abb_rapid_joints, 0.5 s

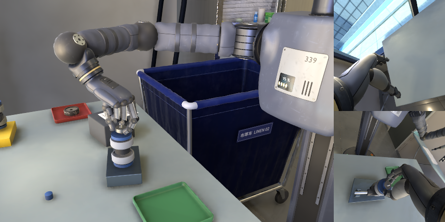R joints 93 39 -90 73 128 -97 -94, 525 -191 146, 0 0 -100, -67 75 0, 23, tips 15 26 125, 24 63 126, 6 63 126, -10 40 66, -22 39 59. L joints 41 64 -6 122 67 -102 31, 466 362 229, 0 0 -100, -100 0 0, 96, tips 15 12 123, 21 -106 124, 4 -106 125, -13 -107 122, -28 -104 102. Torso joints 632. Base. Camera 764 430 465, -48 -79 -39, -85 52 -1
T_ROB_R: MoveAbsJ [92.9,38.9,-89.7,73.2,128.4,-96.6,-94.3], vmax, fine, tool0;
T_ROB_R: g_MoveTo 22.8;
T_ROB_R: Set_thumb [14.6,25.6,125.0];
T_ROB_R: Set_index [24.0,63.5,126.1];
T_ROB_R: Set_middle [6.2,63.4,125.6];
T_ROB_R: Set_ring [-9.8,40.2,65.7];
T_ROB_R: Set_little [-21.6,38.8,59.4];
T_ROB_L: MoveAbsJ [41.2,63.8,-5.8,121.6,66.8,-102.5,31.4], vmax, fine, tool0;
T_ROB_L: g_MoveTo 96.0;
T_ROB_L: Set_thumb [15.0,12.0,123.1];
T_ROB_L: Set_index [21.1,-105.7,124.2];
T_ROB_L: Set_middle [4.0,-106.2,125.3];
T_ROB_L: Set_ring [-12.6,-106.9,121.5];
T_ROB_L: Set_little [-28.2,-104.4,102.2];
Set_torso [632.4];
Set_base [0.0,0.0,0.0];

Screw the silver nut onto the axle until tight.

T_ROB_R: MoveAbsJ [94.2,48.9,-91.3,86.0,126.3,-76.6,-67.2], vmax, fine, tool0;
T_ROB_R: g_MoveTo 4.9;
T_ROB_R: Set_thumb [16.4,46.6,118.6];
T_ROB_R: Set_index [22.2,54.2,122.5];
T_ROB_R: Set_middle [6.3,55.3,121.7];
T_ROB_R: Set_ring [-9.8,40.2,61.6];
T_ROB_R: Set_little [-20.0,38.8,55.2];
T_ROB_L: MoveAbsJ [41.2,63.8,-5.7,121.6,66.9,-102.6,31.4], vmax, fine, tool0;
